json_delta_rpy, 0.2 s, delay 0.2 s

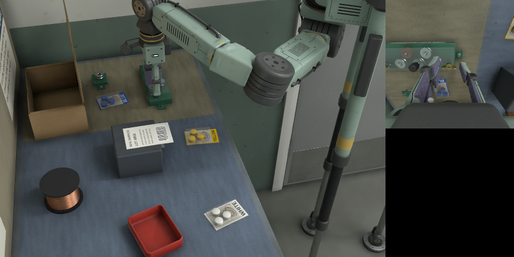R 647 212 66, 0 0 -100, -48 88 0, 44. Base. Camera 213 1277 895, 22 -72 -66, -96 -29 0

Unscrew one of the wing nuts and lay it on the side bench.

{"arm": {"rotation": {"roll": 0.0, "pitch": 0.0, "yaw": -9.5}, "grip": 0.06}}
